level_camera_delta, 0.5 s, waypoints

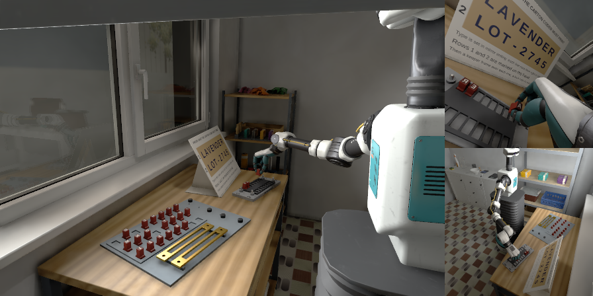R 195 463 1362, -12 99 9, -80 -15 58, 5, tips 15 32 125, 16 59 126, 6 44 69, -10 41 62, -21 40 56. Base. Camera 544, 0 25 97, 100 -2 0

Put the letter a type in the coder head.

R500526500498500497495t500505499i501495499m500500500r500500500l500500500 B500500500
